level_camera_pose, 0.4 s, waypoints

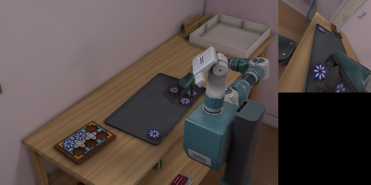R 259 1210 1675, -2 100 -1, -82 -2 -57, 46, tips 16 5 124, 15 89 126, 6 44 74, -10 40 66, -21 39 59. Base. Camera 2091, 0 58 82, 100 0 0
R565802669498600499418498443046t500500500i500500500m500500500r500500500l500500500 B500500500

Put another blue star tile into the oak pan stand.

R564808669498600499418498442046
